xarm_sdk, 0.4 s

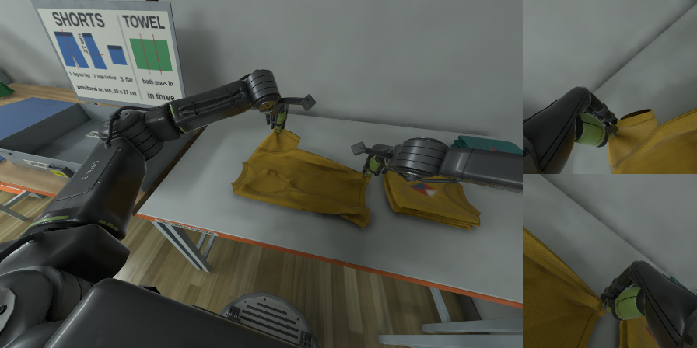R 557 -200 62, 16 -2 -99, 98 -8 16, 0, tips 14 39 124, 21 48 125, 5 50 126, -13 47 122, -28 49 109. L 618 99 132, 18 -2 -98, -98 7 -18, 0, tips 14 -37 125, 21 -50 125, 3 -48 126, -13 -47 122, -28 -49 109. Base. Camera 100 21 461, 65 18 -73, 27 -96 0
right.set_servo_cartesian([556.6, -199.8, 62.2, 170.5, 0.1, 85.5])
right.set_gripper_position(0)
right.move_thumb(14.3, 39.3, 124.0)
right.move_index(21.5, 47.9, 124.9)
right.move_middle(5.0, 50.0, 125.6)
right.move_ring(-12.7, 46.9, 121.6)
right.move_little(-27.7, 48.9, 109.4)
left.set_servo_cartesian([618.0, 98.6, 131.6, -169.7, -0.5, -94.0])
left.set_gripper_position(0)
left.move_thumb(14.3, -37.1, 124.5)
left.move_index(21.2, -49.7, 125.5)
left.move_middle(2.7, -47.9, 125.7)
left.move_ring(-12.7, -46.8, 121.5)
left.move_little(-27.7, -49.3, 109.4)
base.move(0.0, 0.0, 0.0)

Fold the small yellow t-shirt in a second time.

right.set_servo_cartesian([540.2, -198.9, 64.0, 167.6, 0.1, 85.8])
right.move_thumb(19.7, 72.1, 106.8)
right.move_index(19.2, 29.6, 115.4)
right.move_middle(5.0, 39.7, 119.5)
right.move_ring(-12.7, 46.8, 121.6)
right.move_little(-27.5, 48.4, 109.3)
left.set_servo_cartesian([577.3, 100.9, 140.2, -167.7, -0.5, -93.6])
left.set_gripper_position(3)
left.move_thumb(19.3, -72.2, 106.7)
left.move_index(18.2, -28.8, 115.1)
left.move_middle(4.9, -37.9, 119.8)
left.move_ring(-12.7, -46.7, 121.6)
left.move_little(-27.6, -49.2, 109.4)
